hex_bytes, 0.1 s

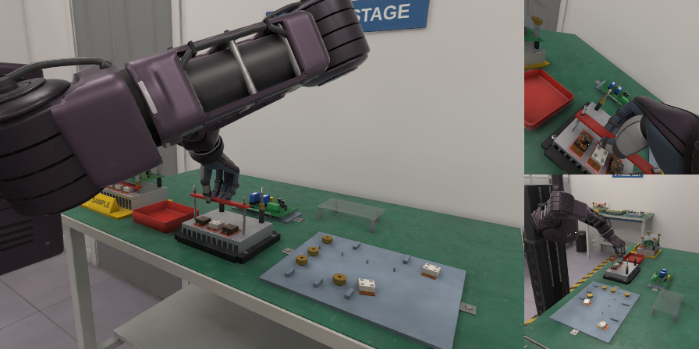R -99 219 681, -12 99 8, 51 0 86, 9, tips 13 28 104, 17 50 105, 4 50 105, -10 48 102, -23 46 92. Base. Camera 324, 1 24 97, 100 -2 0

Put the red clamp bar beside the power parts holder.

8068007D4800800800FFF800800800800800800800800800800800800800800800800800800
